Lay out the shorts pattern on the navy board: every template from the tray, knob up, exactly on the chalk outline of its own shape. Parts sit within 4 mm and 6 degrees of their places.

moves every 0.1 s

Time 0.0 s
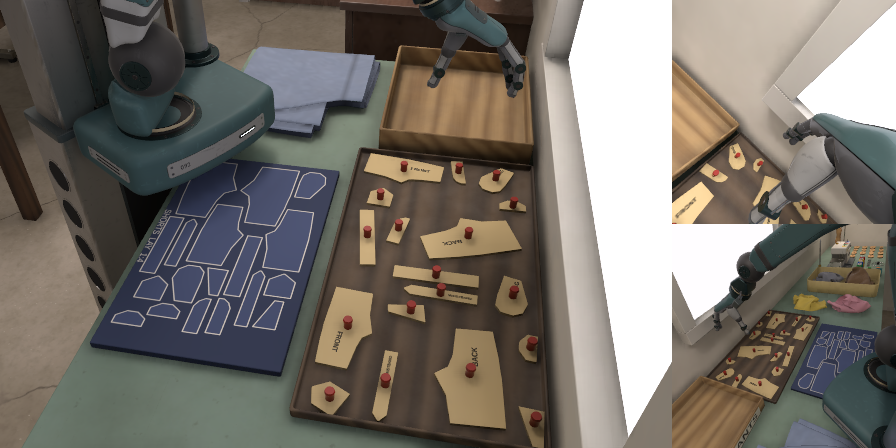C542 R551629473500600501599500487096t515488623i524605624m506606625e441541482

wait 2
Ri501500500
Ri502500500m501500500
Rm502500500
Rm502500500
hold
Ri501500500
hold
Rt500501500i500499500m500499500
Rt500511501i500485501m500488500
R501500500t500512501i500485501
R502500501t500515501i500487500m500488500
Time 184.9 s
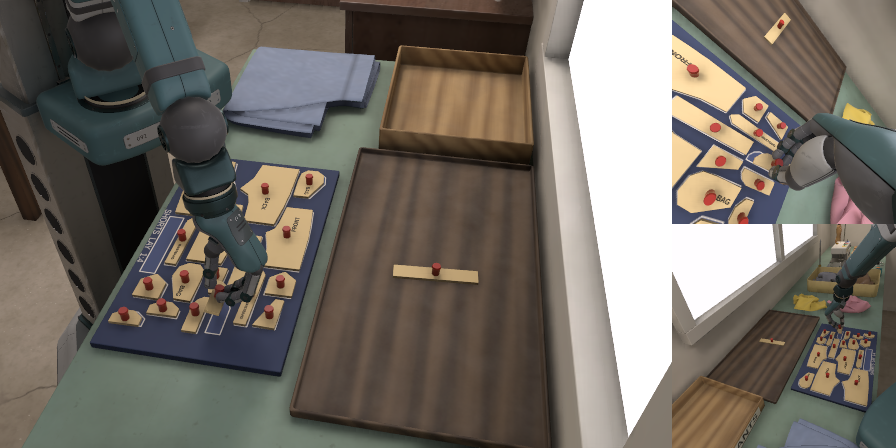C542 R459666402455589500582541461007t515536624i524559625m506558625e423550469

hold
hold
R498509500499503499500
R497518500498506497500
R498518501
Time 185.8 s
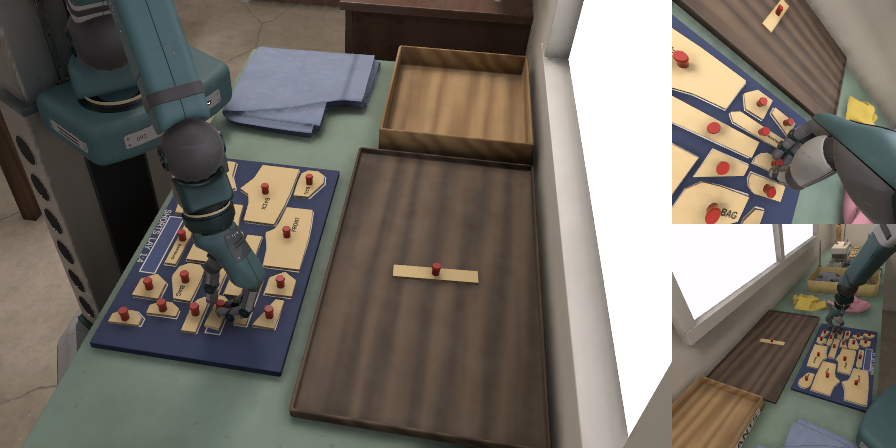C542 R458674402458591501581538455007t515536624i524559625m506558625e425552465

hold
R499501499t500501500i500499500
Rt500499500i500501500m500501500
R498500498t500497500i500504500m500504500
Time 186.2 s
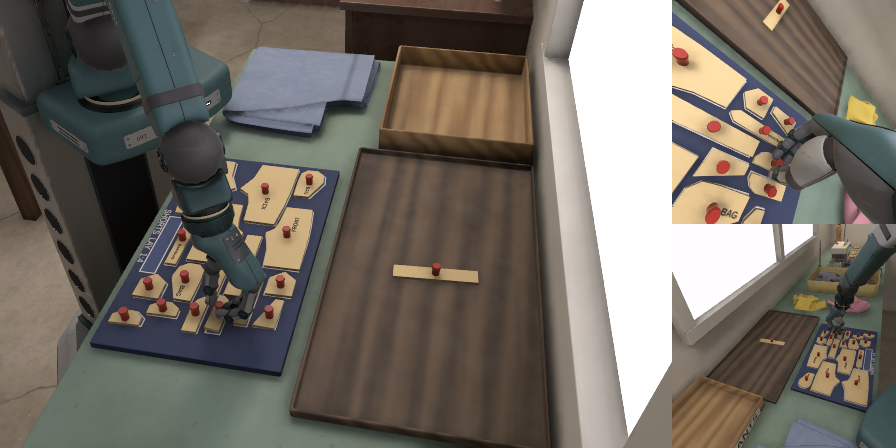C542 R458675402458591501581538455008t515535624i524559626m506558625e425552465

R498500498500501500500t500495500i500505500m500505500
R499500499
hold
Rm500501500
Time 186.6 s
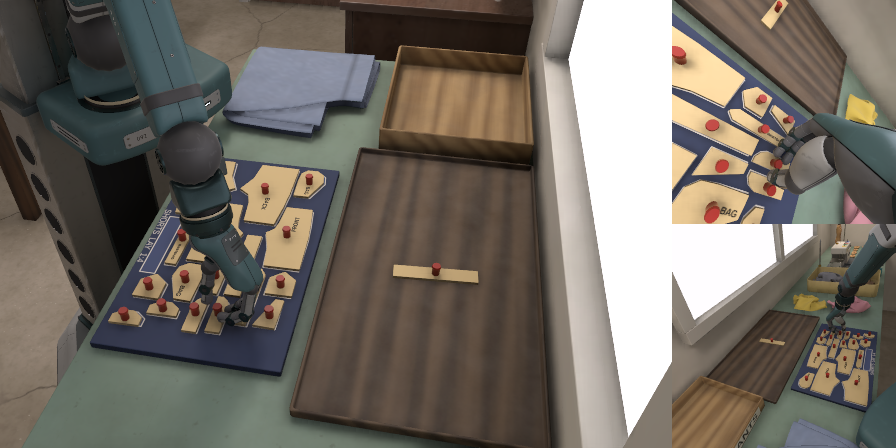C542 R458675402458591501581538455018t515531624i524564626m506563625e425552465

Rt500499500
hold
R500496500
R500492500
R500486500
R502483501t500501500i500499500
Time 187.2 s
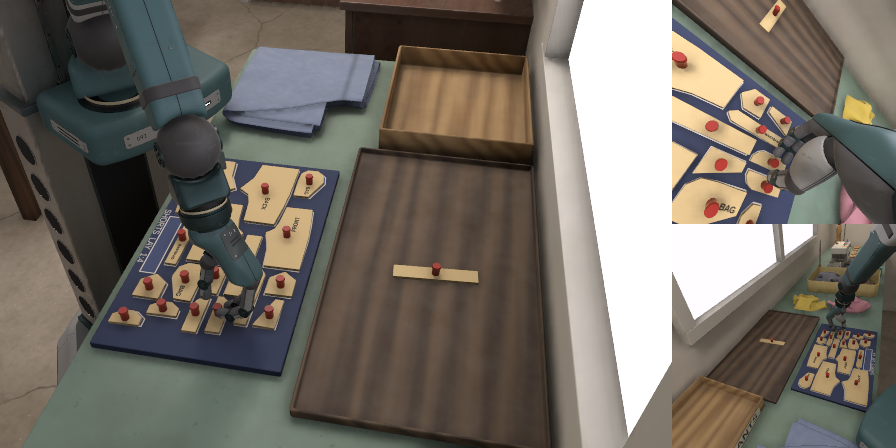C542 R458671402458591501581538455018t515530624i524564626m506563625e424551466

R512487503501498500500t501505499i500497499m500498499
R525495506501497500500t500501500i500499500m501500500
R541500510501495499500m500499500
R553501514501494499500
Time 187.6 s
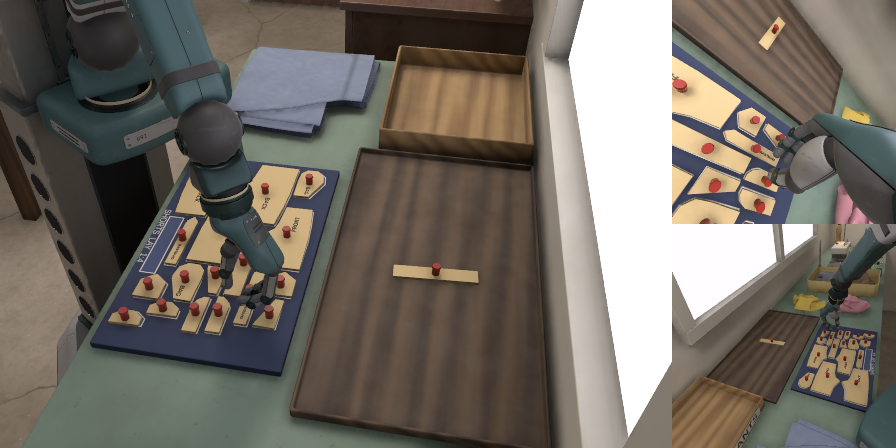C542 R468668404458591500583538459015t515532624i524563625m507563625e427551468

R561500516502493499500
R565501517502493499500
R566501517502494498500
R566500518501495498500
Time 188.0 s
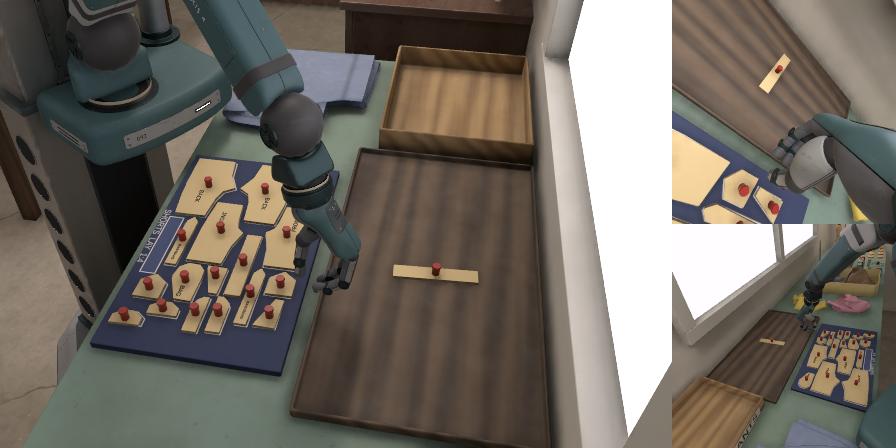C542 R494668410459591499587538468016t515531624i524563626m506562625e439556467

R567500518502496498500
R567500518502496499500
R562501517502497499500
R556501515501498499500
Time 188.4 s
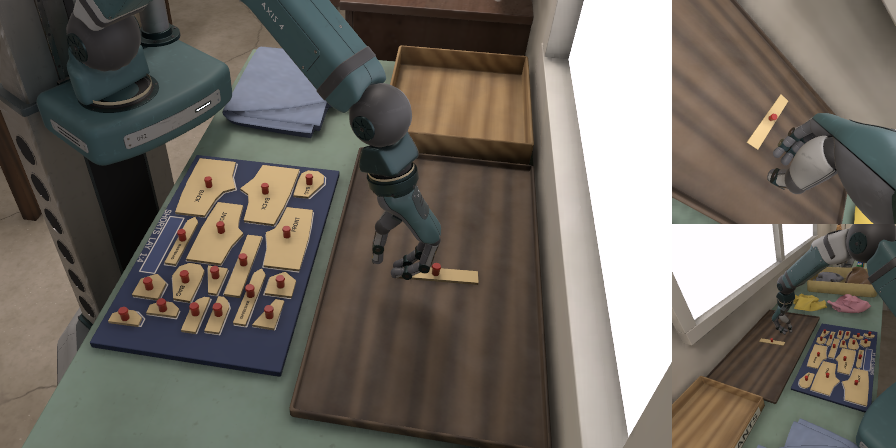C542 R521668417460592499589538474016t515531624i524563626m506562625e453566467

R545501512501499499500
R533501509501499499500
R519501506
R510501503
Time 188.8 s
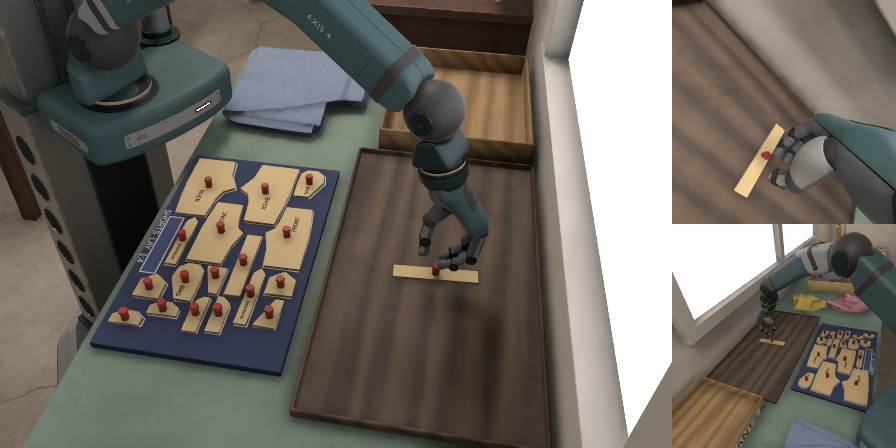C542 R536669421461592500589538476016t515531624i524563626m506562625e461573467

hold
hold
hold
R501505504500499499500
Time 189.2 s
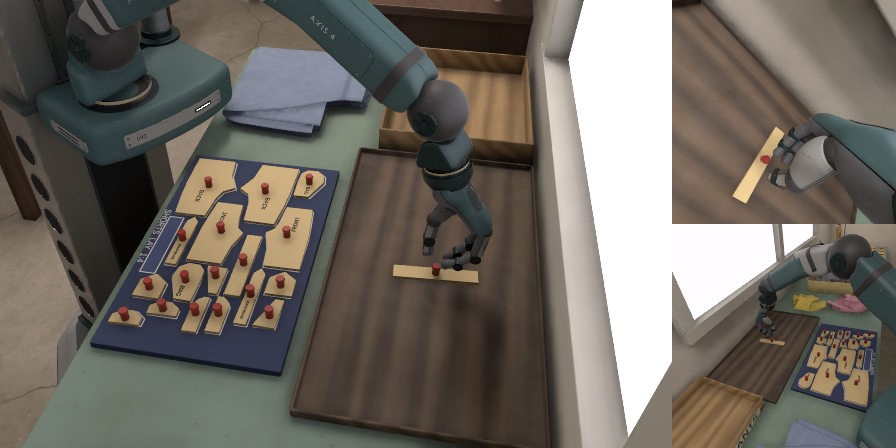C542 R537669421461592500590537476016t515531624i524563626m506562625e461574468

R502511507
R502515505500499500500
R500515502
R500513500
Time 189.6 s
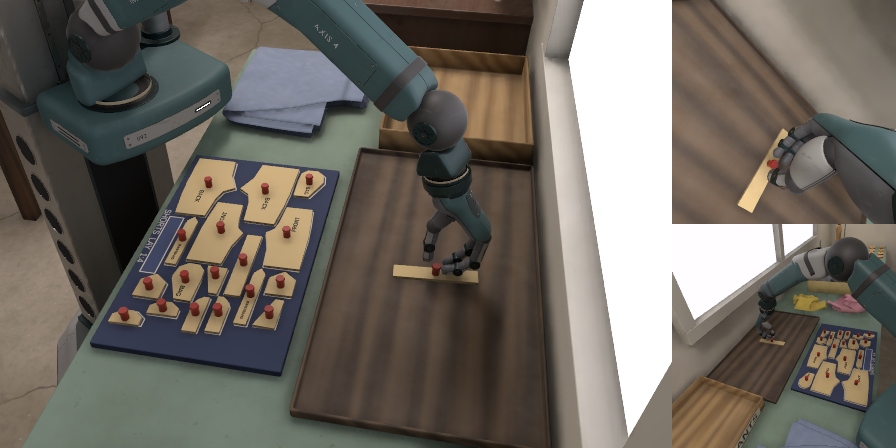C542 R537674423462592499590537477016t515531624i524563626m506562625e463575468

R500509500t500505500i500494500m500496500
R500504500
R500502500t500505500i500494500m500496500
Rt500499500i500496500m500496500
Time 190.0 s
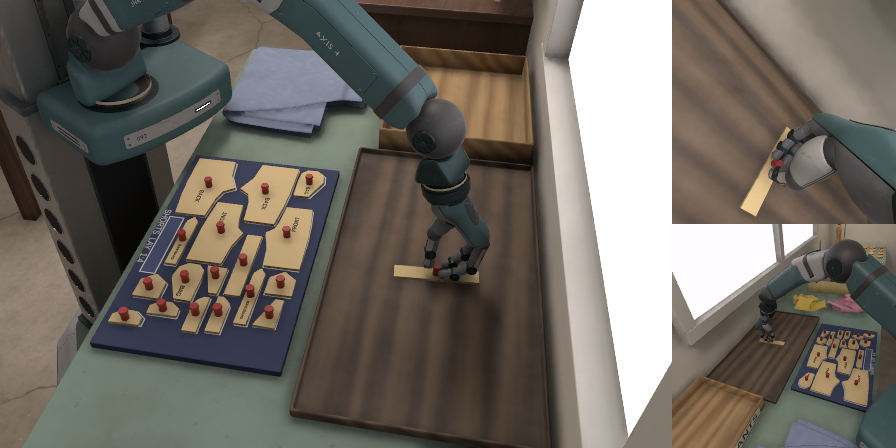C542 R537677423462592499590537477008t515535625i524558626m506558625e463576467

Ri500499500m500496501
Rt500502499i499498499m500501500
Rt500504499m500501499
hold
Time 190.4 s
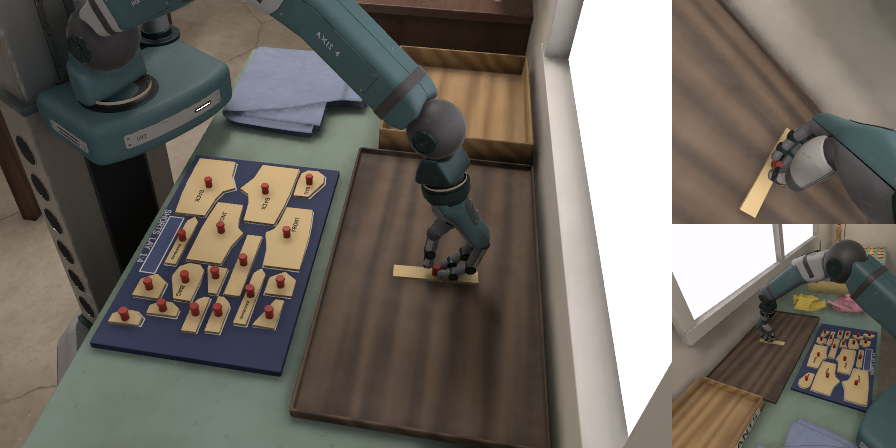C542 R537677423462592499590537477008t515534624i524556625m506557625e463577467

R500496500i500499500
R500491500
R500480500
R498470500500499500500
